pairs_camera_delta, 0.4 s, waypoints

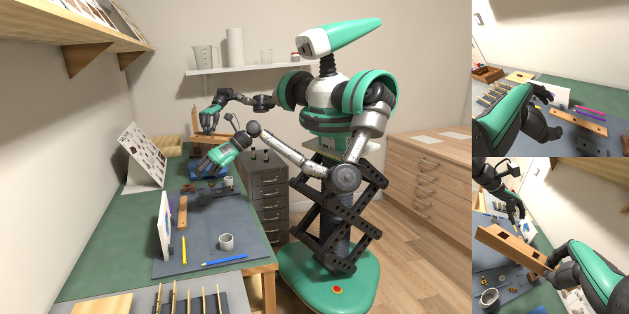R -115 -108 1205, -8 100 6, -59 1 -81, 2, tips 15 39 123, 22 56 125, 8 57 125, -9 40 59, -20 38 54. L -104 51 954, -46 70 54, 63 -18 76, 56, tips 15 -11 124, 23 -82 125, 6 -83 125, -10 -40 66, -21 -39 60. Base. Camera 1315, -8 -94 -34

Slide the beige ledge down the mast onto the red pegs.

R: position x=-15 y=-12 z=+79 rotation rx=+0.8 ry=-1.8 rz=+0.6 grip=-2 thumb thumb_x=+3 thumb_y=+27 thumb_z=-13 index index_x=-2 index_y=-15 index_z=-7 middle middle_x=-1 middle_y=-10 middle_z=-4 ring ring_x=+0 ring_y=+0 ring_z=+0 little little_x=+0 little_y=+1 little_z=+0 | L: position x=-12 y=-1 z=+10 rotation rx=+1.1 ry=-2.8 rz=-1.5 grip=-1 thumb thumb_x=+0 thumb_y=+0 thumb_z=+0 index index_x=+0 index_y=+0 index_z=+0 middle middle_x=+0 middle_y=+0 middle_z=+0 ring ring_x=+0 ring_y=+0 ring_z=+0 little little_x=+1 little_y=+1 little_z=+0 | base forward=+0 left=+0 turn_left=+0.0
